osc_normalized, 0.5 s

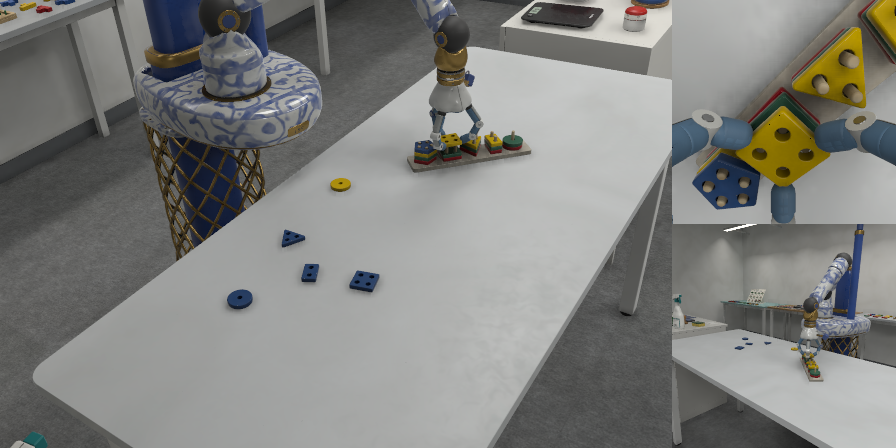R 443 295 49, 0 0 -100, 96 -29 0, 47, tips 0 -32 136, 27 15 134, -28 16 135. Base. Camera 1371 -798 833, -64 51 -57, 66 74 -7

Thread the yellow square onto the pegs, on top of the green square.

[-0.001, 0.001, -0.077, 0.000, 0.000, 0.000, 0.54, 0.000, -0.038, 0.018, 0.048, 0.027, 0.019, -0.053, 0.035, 0.024, 0.000, 0.000, 0.000]
